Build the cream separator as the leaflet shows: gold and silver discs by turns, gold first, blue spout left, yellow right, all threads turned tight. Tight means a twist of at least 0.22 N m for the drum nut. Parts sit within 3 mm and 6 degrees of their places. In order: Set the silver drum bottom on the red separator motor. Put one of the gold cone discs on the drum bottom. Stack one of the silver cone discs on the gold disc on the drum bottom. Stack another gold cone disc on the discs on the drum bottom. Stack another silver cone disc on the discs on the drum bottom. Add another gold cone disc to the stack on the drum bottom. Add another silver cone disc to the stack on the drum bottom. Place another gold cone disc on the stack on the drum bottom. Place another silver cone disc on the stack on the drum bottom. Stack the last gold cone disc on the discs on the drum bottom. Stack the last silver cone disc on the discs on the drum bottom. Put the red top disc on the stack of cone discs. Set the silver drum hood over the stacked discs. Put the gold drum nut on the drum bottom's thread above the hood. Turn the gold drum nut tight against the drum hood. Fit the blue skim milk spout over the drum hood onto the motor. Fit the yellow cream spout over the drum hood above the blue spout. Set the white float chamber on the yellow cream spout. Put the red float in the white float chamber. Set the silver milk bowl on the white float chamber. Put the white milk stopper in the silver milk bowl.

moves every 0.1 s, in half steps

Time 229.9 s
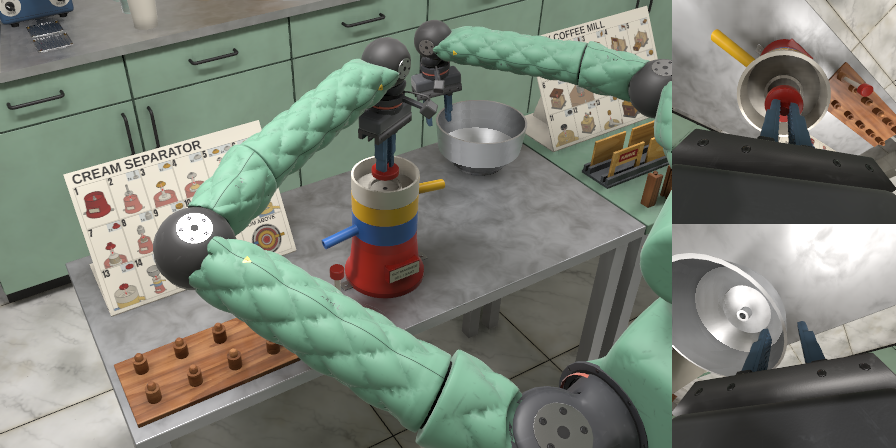C537 R559725650511599502403512479038e660671580 L519693551500600500438500421012e447660449

hold
hold
hold
hold
L499498496
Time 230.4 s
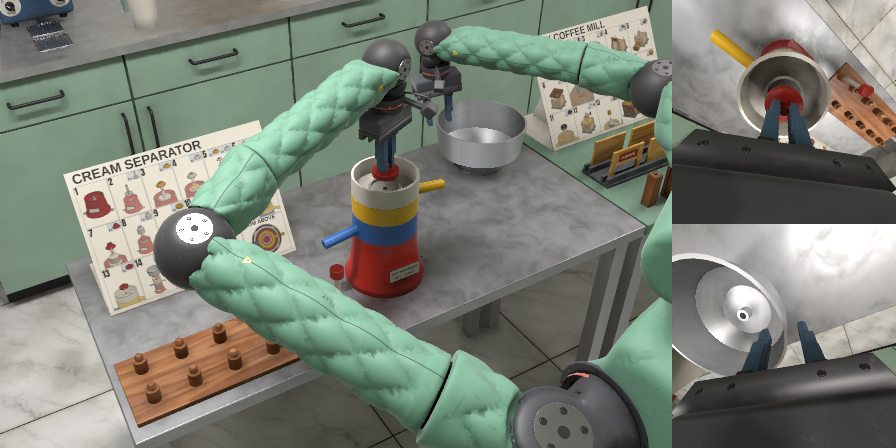C537 R559725650511599502403512479038e660671580 L519694551500600500438500421012e447660449

hold
hold
hold
L503506500
L503518500
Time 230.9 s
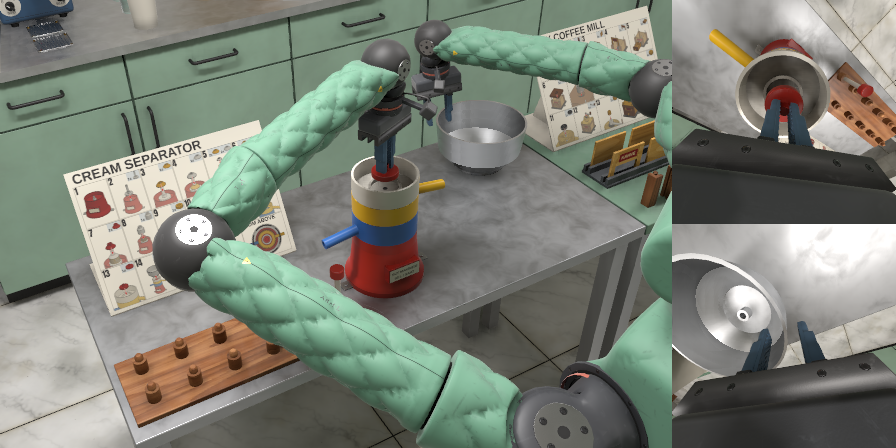C537 R559725650511599502403512479038e660671580 L519694551500600500438500421012e446660449

L503528500
L501530499
L501524499
L501516499
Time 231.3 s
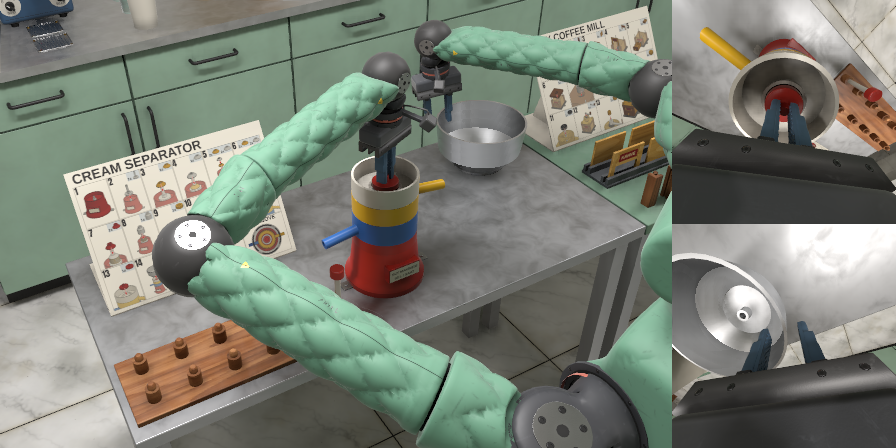C537 R559725650511599502403512479038e660671580 L519701551500600500438500421012e446663450

L503506497
Le503502506
hold
hold
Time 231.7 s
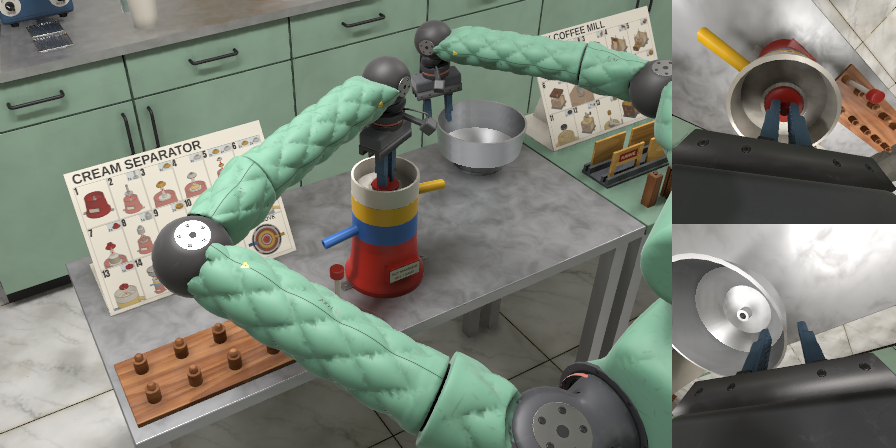C537 R559725650511599502403512479038e660671580 L519702551500600500438500421012e446663449

L500498497500500500515
hold
hold
hold
